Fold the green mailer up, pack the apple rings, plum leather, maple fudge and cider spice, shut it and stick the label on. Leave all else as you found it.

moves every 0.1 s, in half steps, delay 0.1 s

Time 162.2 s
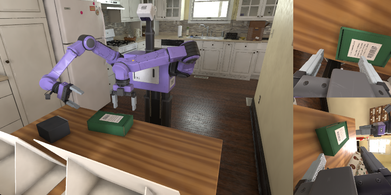C525 R406609490586542473540409487094e407538554 L470612470500600499405501530094e552542482

hold
hold
hold
hold
hold
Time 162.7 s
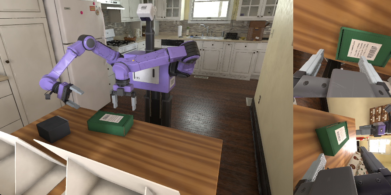C525 R406609490586542473540409487094e407538554 L470612470500600499405501530094e552542482

hold
hold
hold
hold
hold
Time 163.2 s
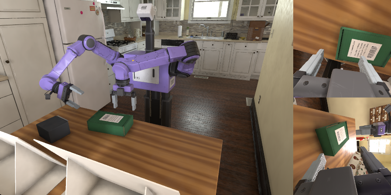C525 R406609490586542473540409487094e407538554 L470612470500600499405501530094e552542482

done
